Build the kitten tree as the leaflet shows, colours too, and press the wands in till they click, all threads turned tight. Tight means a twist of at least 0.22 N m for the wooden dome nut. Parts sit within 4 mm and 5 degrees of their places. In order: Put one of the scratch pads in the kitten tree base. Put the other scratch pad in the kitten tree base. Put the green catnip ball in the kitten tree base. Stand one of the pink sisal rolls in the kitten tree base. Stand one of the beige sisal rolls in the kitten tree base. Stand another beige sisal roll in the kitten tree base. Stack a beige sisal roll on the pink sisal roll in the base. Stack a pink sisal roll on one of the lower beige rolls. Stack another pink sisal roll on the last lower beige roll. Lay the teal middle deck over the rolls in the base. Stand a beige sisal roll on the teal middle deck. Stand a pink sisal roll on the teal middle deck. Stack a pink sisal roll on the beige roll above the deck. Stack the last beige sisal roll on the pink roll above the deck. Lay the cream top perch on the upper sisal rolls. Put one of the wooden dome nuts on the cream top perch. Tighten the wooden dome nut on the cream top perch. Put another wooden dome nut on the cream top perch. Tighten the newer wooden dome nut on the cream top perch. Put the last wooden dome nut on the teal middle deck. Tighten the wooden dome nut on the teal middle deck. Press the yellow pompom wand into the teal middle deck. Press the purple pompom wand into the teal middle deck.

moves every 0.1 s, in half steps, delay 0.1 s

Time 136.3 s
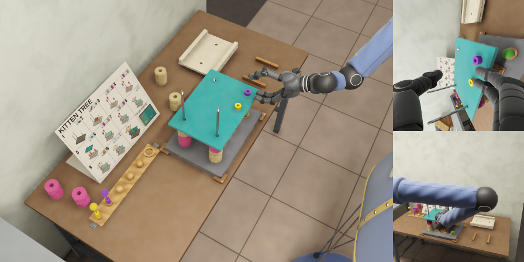C556 R555804513415543531538590478071t500453676i515546678m485546678e705707541

R453464540486514487500
R453468540484514486500
R449474540482514485500
R443482542481516485500
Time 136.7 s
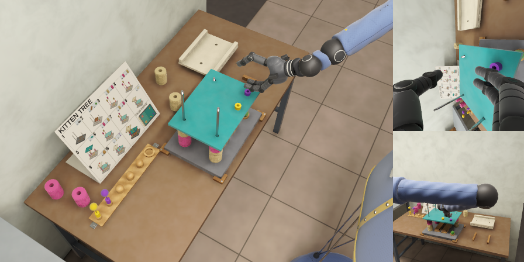C556 R545797523424554535542583464071t500453676i515546678m485546678e704704541

R438488544480518486500
R431498550478520486500e409522522
R426508552474522484500e393520523
R418518555472524485500
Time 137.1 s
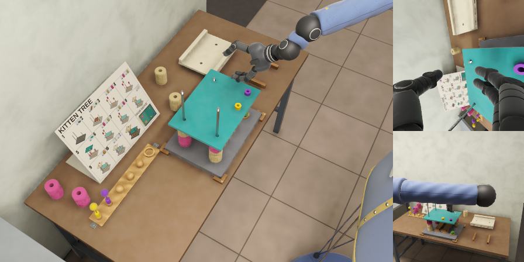C556 R532795533433566535544573447071t500453676i515546678m485546678e690709545

R419528553471524487500
R427534550472522489500
R429534549473522492500
R432538548472522494500
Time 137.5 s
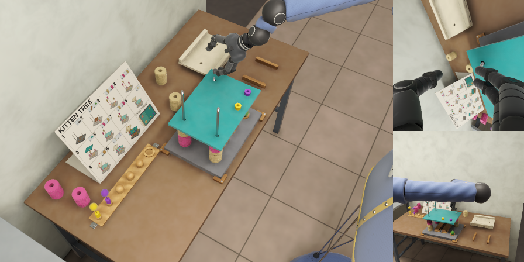C556 R514802546445578530538555426071t500453676i515546678m485546678e667714548

R428540551471524496500
R429544553472524498500e411524492
R431548554474522499500
R430548556473520501500
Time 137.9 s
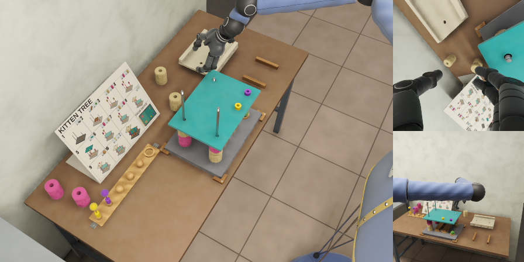C556 R499812557453586520526535410071t500453676i515546678m485546678e647719547

R431550554474520504500
R431552554475520506500
R431556550477520507500
R435560547480518506500
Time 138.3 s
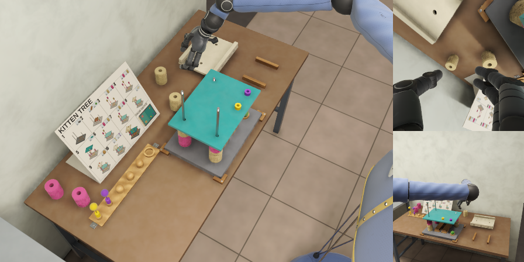C556 R483824570454588508511515402071t500453676i515546678m485546678e629727543

R437564542483516508500
R442564531489512506500
R454556519496508505500
R469538510
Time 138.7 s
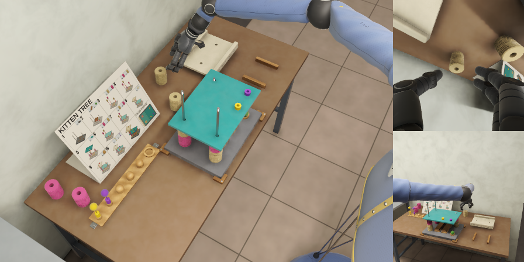C556 R469838579451587500499499400071t500453676i515546678m485546678e609735535

R487520505
R497508501
R499504497
R497502497
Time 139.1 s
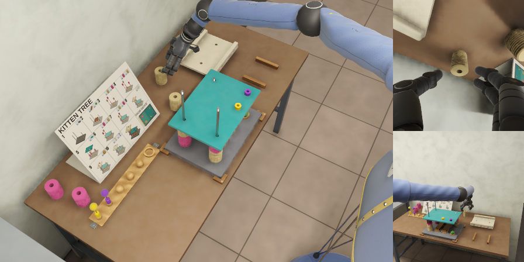C556 R464844581450587501497499400071t500453676i515546678m485546678e602739531

hold
hold
hold
hold
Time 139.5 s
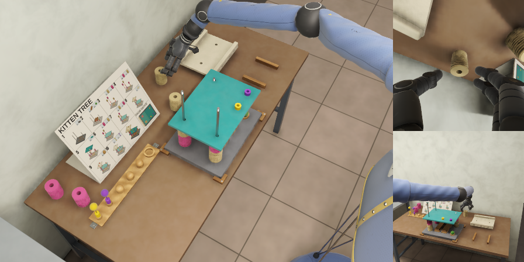C556 R463845580450587501497500400071t500453676i515546678m485546678e601739530

hold
hold
R503496497
hold
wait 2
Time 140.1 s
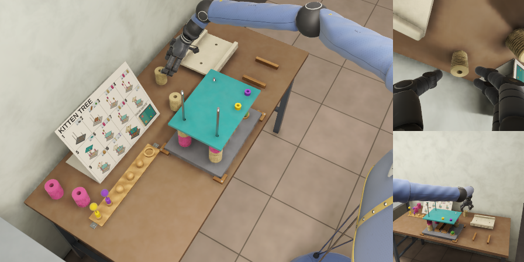C556 R464845581450587501497500400071t500453676i515546678m485546678e601739531

R495510496
R486526496
R480540495
R475544497500500500500t500504500i500496500m500496500
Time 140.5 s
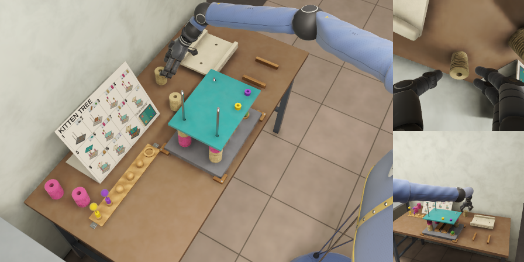C556 R462850580450587501497500400071t500453676i515546678m485546678e598741528

R477538496t500512500i500488500m500488500
R484526497
R496510498t500512500i500488500m500488500
R502498496t500503500i500498500m500498500
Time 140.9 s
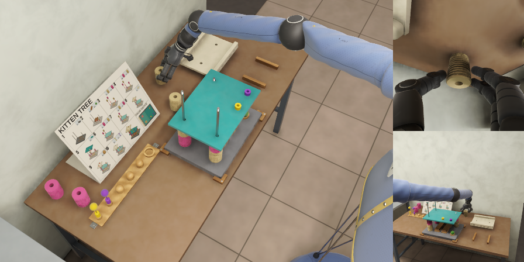C556 R457858581450587500497499400051t500463676i515536678m485537678e586745520

Rt500512497i500492498m500491498
R502496495t500523492i500484495m500483495
Rt500528490i500480494m500478494
hold
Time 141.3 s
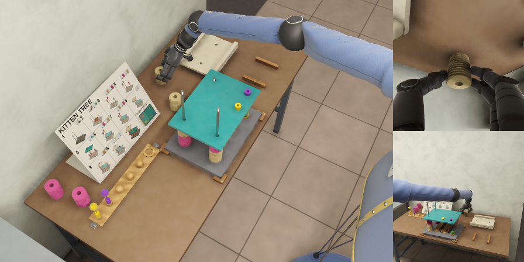C556 R457858581450587501497500400047t500465676i515534677m485535677e586745520

Rt500528491i500478494m500476494
hold
hold
R504478495
R503456493
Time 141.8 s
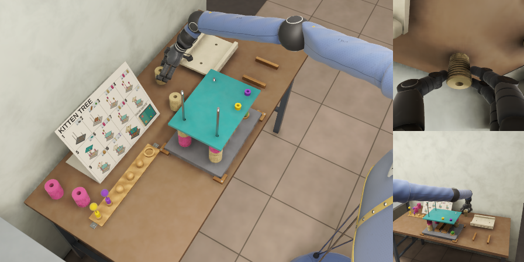C556 R457858581450587501497500400046t500466676i515534677m485535678e586745520

R506426487500498500500
R509406476500494500500
R515396463498490499500e536452536
R516400450498490499500
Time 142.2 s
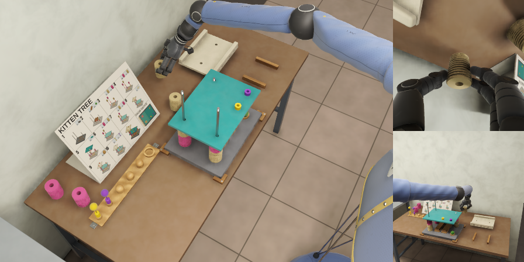C556 R458845579450587501499500400046t500466676i515534677m485535678e595739528

R518406442498490499500
R518408436498488499500
R520410432498488499500
R519410434498488499500
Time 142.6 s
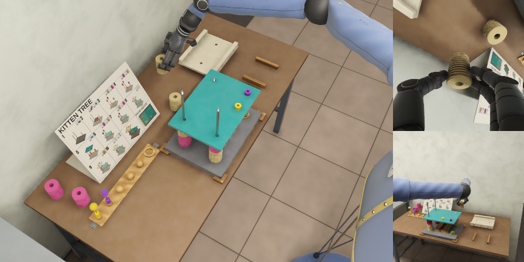C556 R462822565450587497507500400046t500466676i515534677m485535678e608730536

R520410437498486499500
R519410438498486499500
R516406441497486501500
R515404443496486498500e507458508
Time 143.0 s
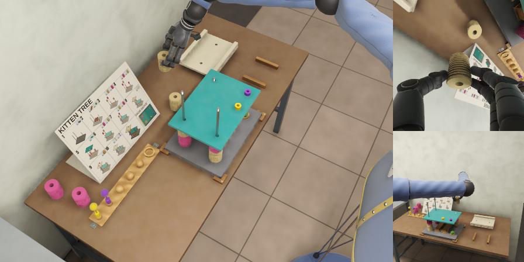C556 R466806554451587493515501401046t500466676i515534677m485535678e616723540

R517404444496486498500
R516402446498486499500
R517404444498486499500
R518404438498486499500
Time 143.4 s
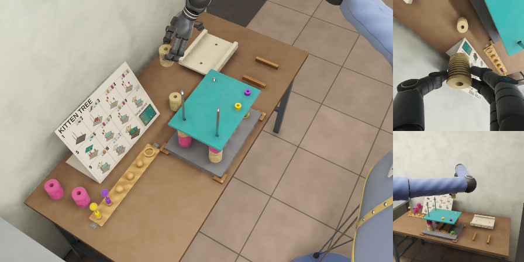C556 R470786542451587488524500403046t500466676i515534677m485535678e620714543

R520412432498488499500
R521418426498488499500
R524426419499486497500e497470501
R526430415499486497500e504452502
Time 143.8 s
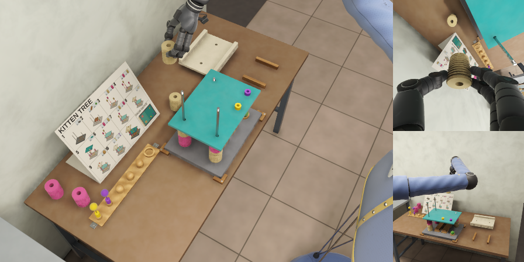C556 R475765526453586483534500406046t500466676i515534677m485535678e622708544

R528438410498488499500e505462504
R530446406498488499500e507462503
R530458401498488499500e504464500
R530468401498490499500e504478502
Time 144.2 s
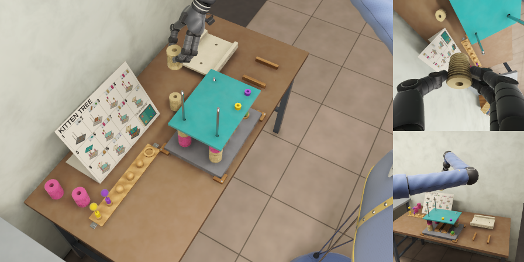C556 R481753507454587479542500409046t500466676i515534677m485535678e624699545

R527496411496492498500e500502500
R523516427496492498500e500512500
R512524455498494499500
R504520482
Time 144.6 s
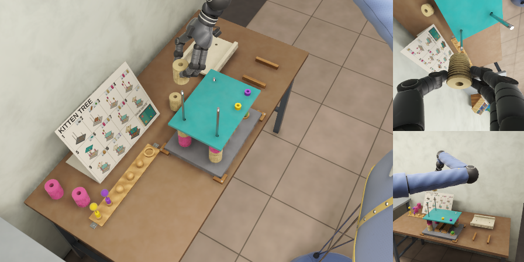C556 R486753491456587476546499411046t500466676i515534677m485535678e625697545

R502512495
R502508495
R502502495500498500500
R502500496
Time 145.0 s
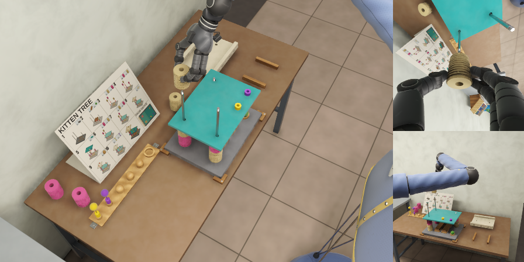C556 R486757489456587475547499412046t500466676i515534677m485535678e625699545

hold
hold
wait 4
R500496496
hold
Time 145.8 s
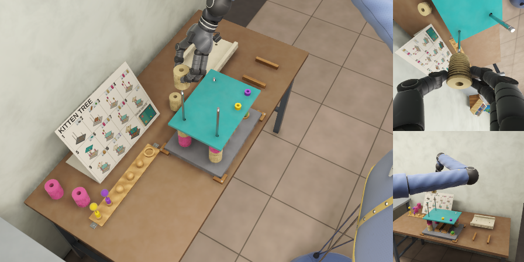C556 R486758489457587475548499412046t500466676i515534677m485535678e625699545

hold
hold
R501512498
R499528497498500499500
R499538497
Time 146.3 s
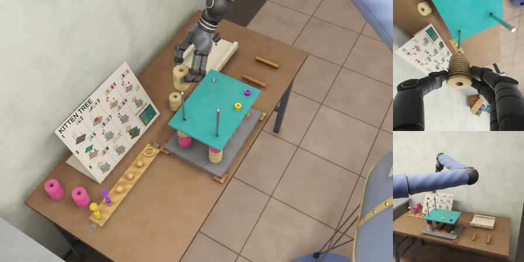C556 R486759489457587475548499412046t500466676i515534677m485535678e624699545

R501540498
R501542498
R501544498
R502562496
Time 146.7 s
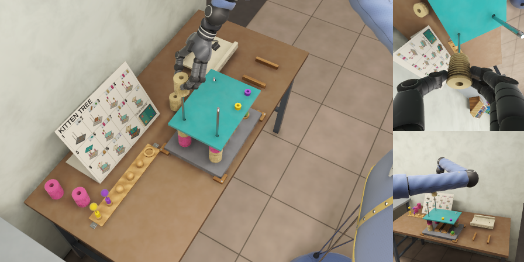C556 R486768489457587474548497412046t500466676i515534677m485535678e625704545

R502582496e509536500
R501590498e507536499
R501592498e505538498
R502590496
